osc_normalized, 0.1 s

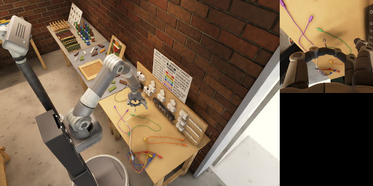R 547 129 1018, 1 -5 -100, 87 -48 4, 0, tips 0 -11 158, 30 94 176, 0 6 160, -30 95 177. Base. Camera 19 -713 2280, 38 56 -74, 83 -56 0

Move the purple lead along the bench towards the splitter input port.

[0.028, 0.022, -0.122, -0.036, 0.010, -0.007, 1.00, 0.000, 0.000, 0.000, 0.000, 0.000, 0.000, 0.000, 0.000, 0.000, 0.000, 0.000, 0.000, 0.000, 0.000, 0.000]
